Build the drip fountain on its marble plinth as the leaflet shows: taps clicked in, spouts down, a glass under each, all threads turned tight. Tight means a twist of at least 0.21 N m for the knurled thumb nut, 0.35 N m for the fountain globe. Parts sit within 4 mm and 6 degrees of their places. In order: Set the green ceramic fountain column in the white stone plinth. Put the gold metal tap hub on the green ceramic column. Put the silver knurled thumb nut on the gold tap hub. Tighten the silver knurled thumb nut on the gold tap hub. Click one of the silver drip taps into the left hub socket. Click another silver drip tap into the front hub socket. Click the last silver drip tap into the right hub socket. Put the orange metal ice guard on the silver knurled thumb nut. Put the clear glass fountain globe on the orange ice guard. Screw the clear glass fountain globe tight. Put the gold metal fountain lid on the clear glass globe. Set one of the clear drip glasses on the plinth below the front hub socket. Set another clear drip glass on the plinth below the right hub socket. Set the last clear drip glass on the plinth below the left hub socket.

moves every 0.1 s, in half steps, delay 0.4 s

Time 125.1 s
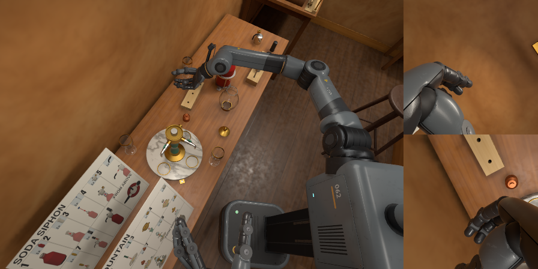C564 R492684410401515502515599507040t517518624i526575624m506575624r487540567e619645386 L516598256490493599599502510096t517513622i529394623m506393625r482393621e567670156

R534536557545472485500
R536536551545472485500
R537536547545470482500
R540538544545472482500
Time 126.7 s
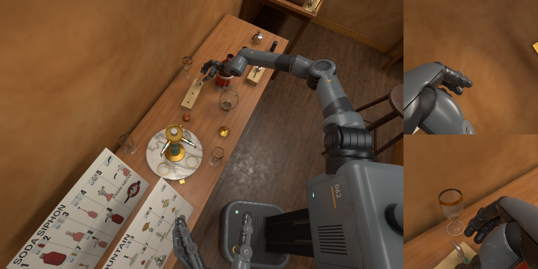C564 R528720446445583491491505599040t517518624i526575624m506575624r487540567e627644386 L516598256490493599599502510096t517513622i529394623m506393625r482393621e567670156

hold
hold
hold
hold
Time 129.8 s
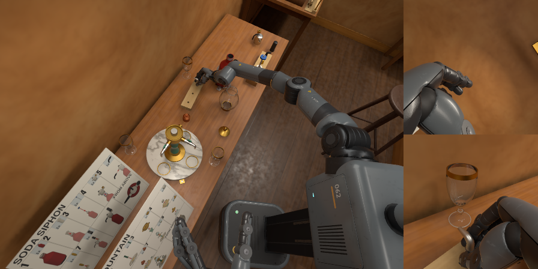C564 R520739450450586494488500599007t517535623i524558625m506559625r487540564e613662381 L516598256490493599599502510096t517513622i529394623m506393625r482393621e567670156

R500494500
R500488500t501507498i500497499r500501498
R500482500t500506498m500497499
R500480500r500502500
R501478498
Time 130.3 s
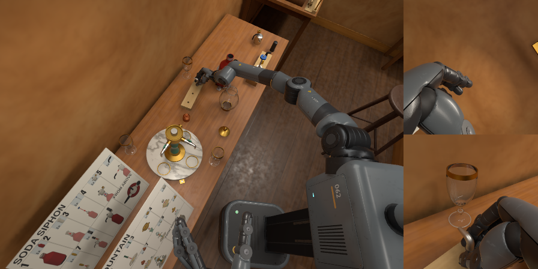C564 R520739450450586494488500599007t517535624i524558625m506559625r487540560e613662381 L516598256490493599599502510096t517513622i529394623m506393625r482393621e567670156

R501476498
R500484500
R500494500
R500498500
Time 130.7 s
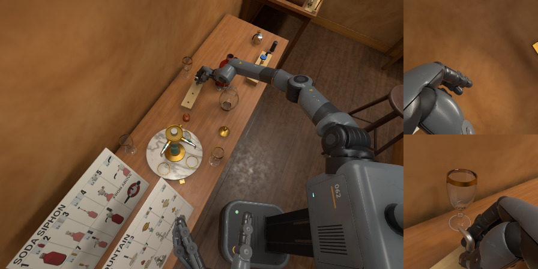C564 R520736451450586494488500599007t517535623i524558625m506559625r487541558e614660382 L516598256490493599599502510096t517513622i529394623m506393625r482393621e567670156

hold
R501494498497502498500t501507498m500496498r500499501
R502474494484514495500t502513496i499494498m500493497
R501452486470528489500t503518494i499491497m500491496r500500499
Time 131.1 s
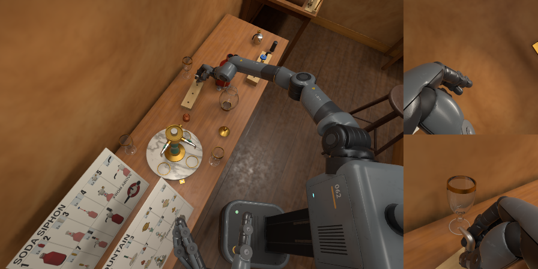C564 R520733450450586494488500599007t516535623i524558625m506559625r487542559e615658383 L516598256490493599599502510096t517513622i529394623m506393625r482393621e567670156

R503442474463534486500t503519493i499490496m500490495
R503444467461534485500t503521492i499489496m500489495r500501498
R502448458460534486500t503523491i499488495m500488494e486480502
R501452450460534486500t503524490i499487495m500487494
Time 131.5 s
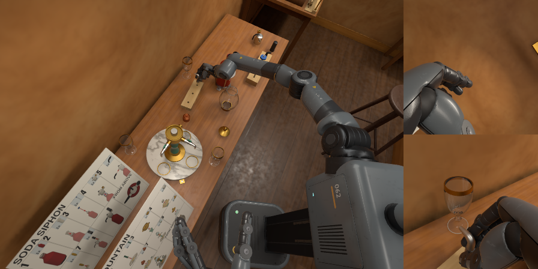C564 R520729450451587490495508600006t517536623i524557625m506559625r487542559e615656384 L516598256490493599599502510096t517513622i529394623m506393625r482393621e567670156

R500460442460534486500r500500499
R498464435460534486500t503523490
R495468428460532486500
R492472423457532487500
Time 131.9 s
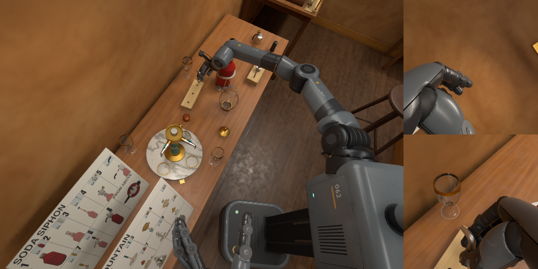C564 R521718441455586477522536591004t517537623i524557625m506558625r486543557e613649385 L515598256490493599599502510096t517513622i529394623m506393625r482393621e567670156

R492476420457532487500
R490478419457532487500
R487478416457532487500
R485480412456530488500
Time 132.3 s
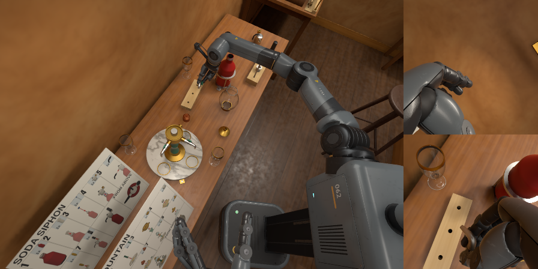C564 R520710426454581463547557567004t517537623i524557625m506558625r486542556e609646385 L516598256490493599599502510096t517513622i529394623m506393625r482393621e567670156

R483480411456528488500
R482482410455528485500
R479482410455530485500
R476486410455530485500
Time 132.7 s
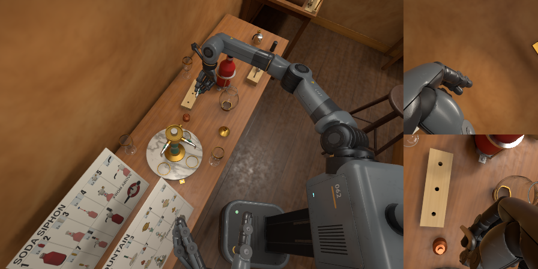C564 R517705408450571450565569533004t517537623i524557625m506558625r486542556e604648384 L516598256490493599599502510096t517513622i529394623m506393625r482393621e567670156

R475488412454528487500e482544481
R474488416457526487500
R476492430461522488500
R479494446470518489500
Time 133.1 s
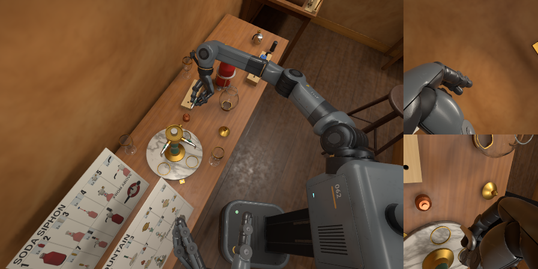C564 R512700388444558441574567494004t517537623i524557625m506558625r486542556e600653382 L516598256490493599599502510096t517513622i529394623m506393625r482393621e567670156

R488498470484510495500
Rt501516494i499491496m500490495
Rt501515494
hold
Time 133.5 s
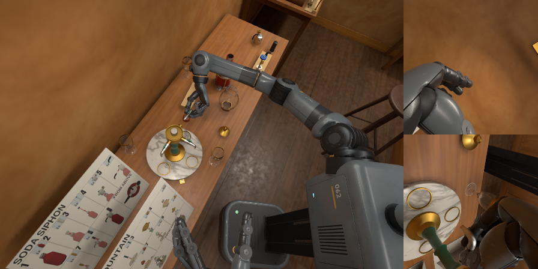C564 R506698372437545437576553462004t517537623i524557625m506558625r486542556e597661378 L516598256490493599599502510096t517513622i529394623m506393625r482393621e567670156

R501500498498500499500i499491497
R498500496497498500500
R493500492495494503500
R492502491493490502500
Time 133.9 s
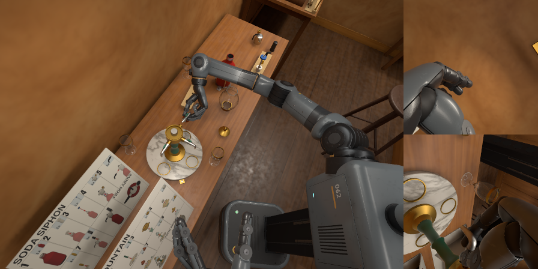C564 R505698369436543437575550457005t517536623i524557624m506558625r486542556e596663376 L516598256490493599599502510096t517513622i529394623m506393625r482393621e567670156

R493502492493490502500
R493502492495492503500
R493502492496494502500
R495500491
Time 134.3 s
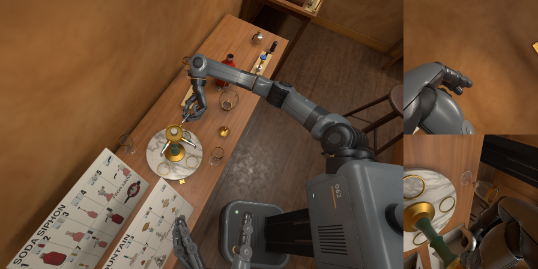C564 R504698368437540434576549458005t517536623i524557624m506558625r486542556e595664376 L516598256490493599599502510096t517513622i529394623m506393625r482393621e567670156

R495500491
R496500492
R495500491
R495498491
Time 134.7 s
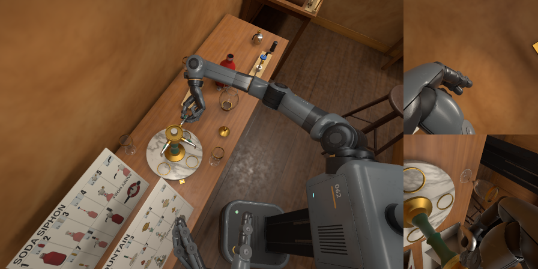C564 R503699366441537428578549461005t517536623i524557624m506558625r486542556e590664374 L516598256490493599599502510096t517513622i529394623m506393625r482393621e567670156

R495498491
hold
hold
R500498497t502520493i499490496m500489495
